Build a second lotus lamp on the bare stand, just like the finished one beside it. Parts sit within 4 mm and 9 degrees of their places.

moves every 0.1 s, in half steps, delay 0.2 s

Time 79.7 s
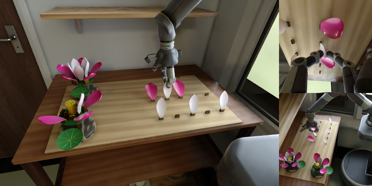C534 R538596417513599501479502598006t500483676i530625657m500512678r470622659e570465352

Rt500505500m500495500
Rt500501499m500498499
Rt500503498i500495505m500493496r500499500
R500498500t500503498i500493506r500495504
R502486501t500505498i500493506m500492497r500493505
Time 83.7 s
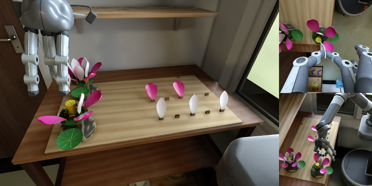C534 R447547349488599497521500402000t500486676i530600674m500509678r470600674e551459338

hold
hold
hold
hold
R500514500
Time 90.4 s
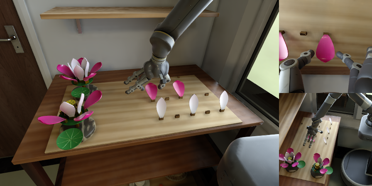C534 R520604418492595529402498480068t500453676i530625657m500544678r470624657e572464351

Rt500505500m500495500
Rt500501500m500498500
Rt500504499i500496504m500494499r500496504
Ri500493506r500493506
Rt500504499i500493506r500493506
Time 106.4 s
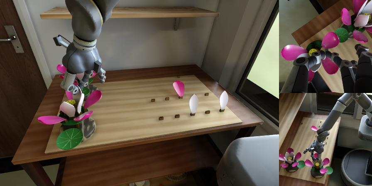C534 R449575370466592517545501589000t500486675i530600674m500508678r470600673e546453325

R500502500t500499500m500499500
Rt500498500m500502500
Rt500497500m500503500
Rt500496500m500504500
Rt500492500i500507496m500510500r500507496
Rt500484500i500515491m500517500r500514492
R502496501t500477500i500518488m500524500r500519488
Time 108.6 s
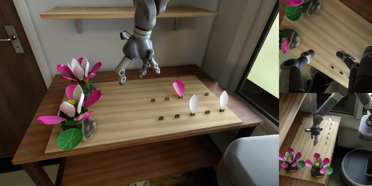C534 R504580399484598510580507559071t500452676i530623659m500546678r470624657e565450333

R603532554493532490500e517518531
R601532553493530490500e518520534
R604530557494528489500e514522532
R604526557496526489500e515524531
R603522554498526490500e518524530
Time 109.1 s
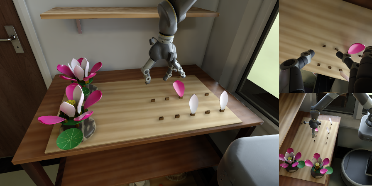C534 R530588413494600507593503536071t500452676i530622659m500546678r470624657e570455341

R595516548497520492500
R580512542498514495500
R560506533500508496500
R537502521
R518500508
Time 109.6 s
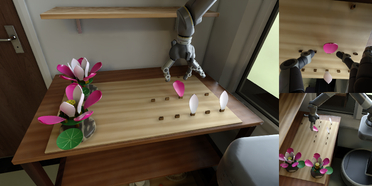C534 R554593425501600505598498520071t500452676i530622659m500546678r470624657e575461348

R505500502
hold
hold
R498514499
R500528500
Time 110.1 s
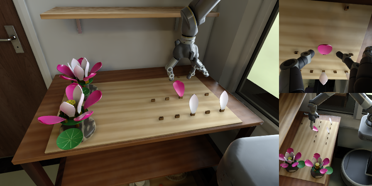C534 R556593426502600505598497520071t500452676i530622659m500546678r470624657e576461349

R499540502
R499542502
R500536500
R500524500
R500512500
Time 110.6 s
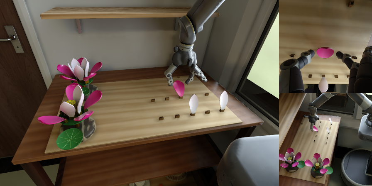C534 R556603426502600505598497520071t500452676i530622659m500546678r470624657e575466353

hold
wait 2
Rt500505500i500502498m500495500
hold
Rt500505500m500495500
Rt500505500m500495500
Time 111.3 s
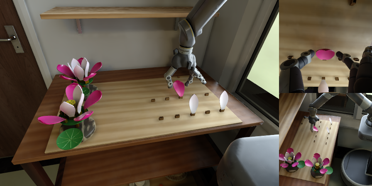C534 R556604426502600505598497520064t500455676i530622660m500542678r470624657e575467354

Rt500502500m500497500
Rt500504499i500500499m500494499r500495504
Ri500498502r500493506
Rt500504499i500497503m500494499r500493506
R500492500i500498502r500492506
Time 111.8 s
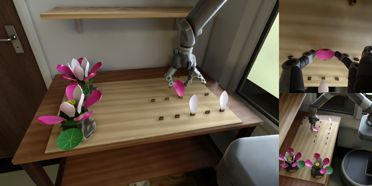C534 R556604426502600505598497520058t500458676i530619662m500539678r470621660e575467354

R500478500i500498501r500493505
R493458497t500504500r500494504
R479440489i500499501m500495499r500494504
R453432477500494500500
R427434463500486500500
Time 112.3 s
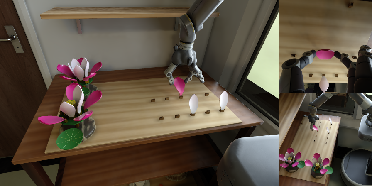C534 R553593425501600505598497520056t500459676i530612668m500538678r470611668e574462349

R406440454500478500500
R399444451500474500500e478472462
R399448451500472500500e480478467
R399450451500470500500
R395454450500468500500
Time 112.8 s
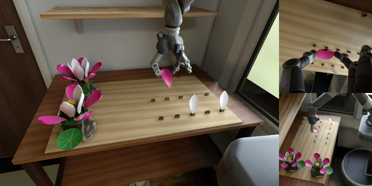C534 R527577412500600506591497542055t500460676i530615665m500538678r470609669e568453338

R393456451500466500500
R395458451499466502500
R394460449499466502500i500501499r500501499
R394460449500466500500
R392464448500464500500i500502498r500503498
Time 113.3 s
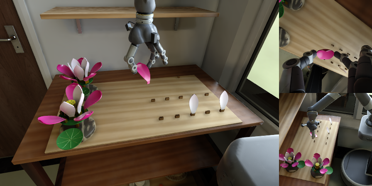C534 R498566398498600507572497569054t500460676i530614666m500537678r470609669e560450331

R392466448499466502500i500504497m500497500r500503498
R394468449499466502500t500502500i500505496r500504498
R392472448499466502500i500506495r500503498e461520505
R390476447500466500500t500501500m500498500r500503498
R390478447500468500500i500505496r500503498
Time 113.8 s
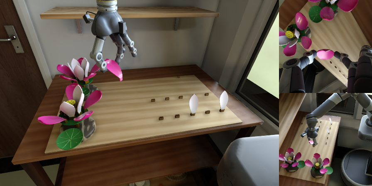C534 R470557386496600506549497587054t500460676i530615665m500537678r470613666e550454329

R388480446499468502500m500499500r500504497
R388486446501470503500i500506495r500504497
R390492447501472503500r500503497
R395498450499476502500i500503497r500503497
R406504454499482502500t500501500r500503498
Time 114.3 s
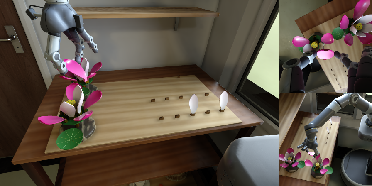C534 R437553369494600504518497598055t500460676i530619662m500538678r470618662e532464328

R426508465501490503500r500503498
R450508476501496503500t500500499i500504496
R473506486r500501499
R489502495m500499500
R498500499t500502500m500497499
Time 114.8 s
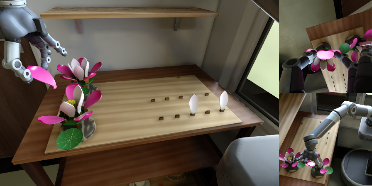C534 R422554362493600504512497599056t500459676i530618663m500538678r470620662e519476325

Rt500504500i500503497m500495499r500501499
Ri500501499m500494499r500499501
Ri500501500r500498502
R500502500t500503500i500501499m500496499r500498501
R502514501t500502500
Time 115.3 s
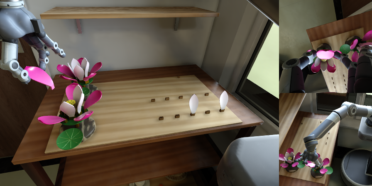C534 R421554362493600504512497599054t500460676i530615665m500537678r470618663e519476325

R502532501m500498500
R500558500499500497500t500501500i500499501r500498501
R500576500500500496500i500500499m500499500r500501500
R500578500502500496500i500501499r500502499e488528512
R501566498i500503497m500499500r500503498e492524514
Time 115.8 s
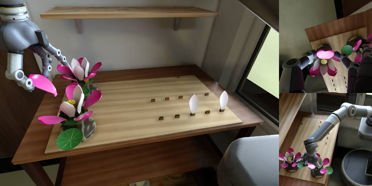C534 R421569362495600503512497599055t500460676i530616664m500538678r470617664e517480327

R503548499t500501500i500504497r500504496
R500530500500500500500i500504497
R500520500r500505495
R500518500r500506495
R500516500i500501499
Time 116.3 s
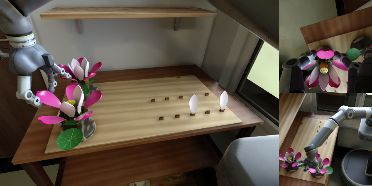C534 R421579362496600504512497599055t500459676i530621660m500538678r470617664e515485329

R501516498
Ri500501499
R502502501r500502498
hold
hold
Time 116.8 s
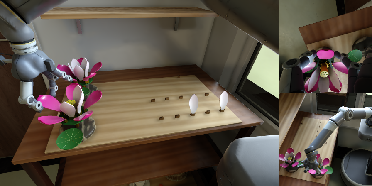C534 R421582362496600504512497599055t500459676i530622659m500538678r470621660e515486329

Rt500501500m500499500
Rt500501500r500502499
Rt500499500m500501500r500501499
Rt500498500m500502500r500501499
Rt500496500m500504500
Rt500495500m500505500
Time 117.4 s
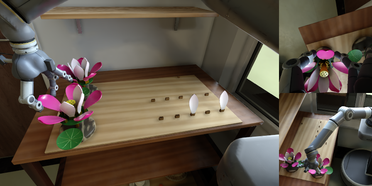C534 R421582362496600504512497599057t500459676i530622659m500539679r470621660e515486329

R500500500t500494500i500501499m500505500r500502498
Rt500496500i500502498r500503498
Ri500502498r500503497
hold
R500496500i500501499r500501499
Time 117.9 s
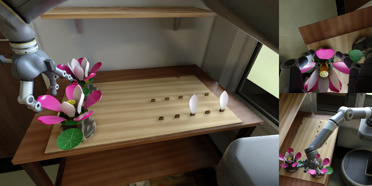C534 R421582362496600504512497599068t500453676i530623658m500545678r470623659e515486329

R500484500r500505496
R502466501r500505496
R508440501i500501500r500503497
R523424503500498500500
R559430511
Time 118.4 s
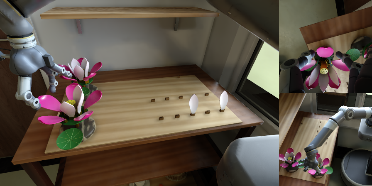C534 R422575362495600504512497599068t500453676i530624657m500545678r470625657e516482328

R597448519500496500500r500503497
R617466523497494501500
R619480522497494501500e595428511
R618492524497494501500
R620498525497492501500
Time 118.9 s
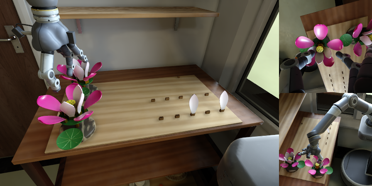C534 R447562367494600504508497600069t500453676i530625657m500545678r470623659e538461329

R621500523497492501500
R621504523496492498500
R618508524496492498500r500503497
R618510524497492501500
R619512522497492501500
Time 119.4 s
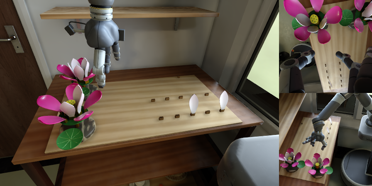C534 R479563373492600501500499600069t500453676i530625657m500545678r470623659e560448327

R619516522497492501500
R618520524497492501500
R618520526497492501500e555486494
R617522523499492502500e553490495
R617526523499494502500
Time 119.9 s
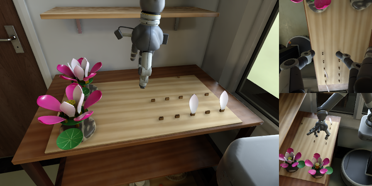C534 R515568380489599499491500600069t500453676i530625657m500545678r470622659e577442323

R615530522498494499500
R615534522498492499500
R615538522497494501500
R610540522499494502500
R599540519
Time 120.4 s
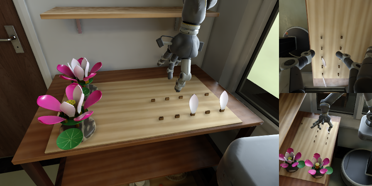C534 R547577386488599496484502599069t500453676i530625657m500545678r470622659e589442323

R582536517500498500500
R559528511
R539518506
R517508501
R504502500
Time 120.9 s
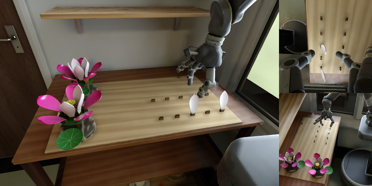C534 R564585389487599496482502598069t500453676i530625657m500545678r470622659e597445328

hold
hold
R499512502t500508500m500491500r500502498
R497528501t500512500m500488500
R497540501500498500500t500512500m500488500
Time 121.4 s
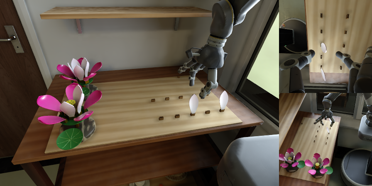C534 R564587389487599496483502598063t500455676i530625657m500541679r470622660e597445329

R498544499t500512500m500487500r500503497
R498536499t500512500m500487500
R498526499t500509500m500497500e507514518
R501514498t500504499i500498501m500494498r500502498
Rt500503500i500499500m500496500r500504496
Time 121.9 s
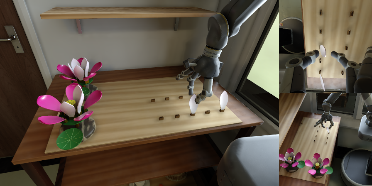C534 R564596389488599496482502598031t500472676i530625657m500526679r470621661e598450336

Rt500502499m500496499r500504496
Rt500503499i500496503m500495499r500502499
Rt500505500i500502499m500495500r500505496
Ri500502499
Rm500497501
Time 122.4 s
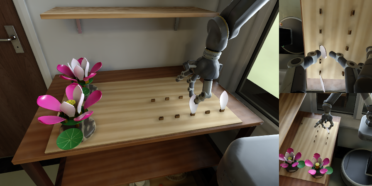C534 R564596389488599496482502598021t500475675i530623658m500519678r470622659e599450336

Rt500504500m500496500
Rt500504500m500495500
Rt500504500m500495500
Rt500504500m500495500
Rt500504500m500495500
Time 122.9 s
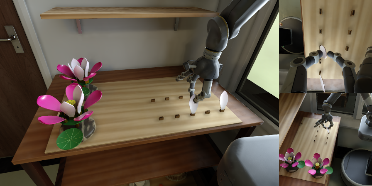C534 R564596389488599496482502598010t500481676i530625657m500514678r470624657e599450336

Rt500504500m500495500
Rt500504500m500495500
Rt500504500
Rt500501500m500498499
Rt500503499i500497503m500494497r500497502
Rt500503498i500493506m500492496r500493506
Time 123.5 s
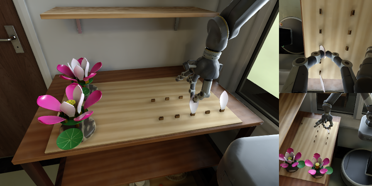C534 R564596389488599496482502598001t500485676i530625657m500509679r470624657e599450336

R500498500t500505498i500493506m500491496r500493506
R500486500i500492506m500492497r500492506
R497470501i500492506r500492506
R487450499i500492506r500492506
R470438493i500492505r500492505
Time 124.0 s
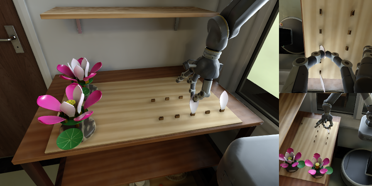C534 R564593389487599496482501598000t500485675i530615665m500508678r470615665e598449334

R439436489500494500500i500493505r500492505
R409440484500490500500
R394446484500486500500i500495503r500494503
R390452482500484500500i500498501
R390456482500482500500
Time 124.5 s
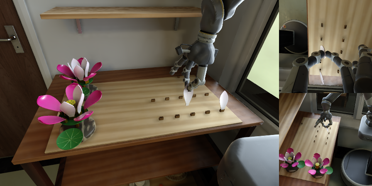C534 R548578387488599496477501597000t500485675i530607671m500508678r470605671e590443325

R390456482499482502500i500499500r500498501
R388458481499482502500
R388460481500482500500
R388462481500482500500i500497501
R386464481499480502500e465518524
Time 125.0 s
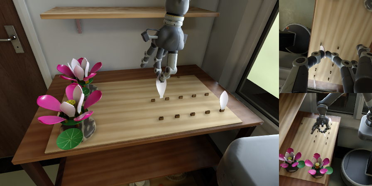C534 R514565381489599494459501591000t500485675i530603672m500508678r470601673e580443325

R386466481501480503500
R385468482501482503500
R384468480500482500500
R384470480500480500500
R384472482501482503500
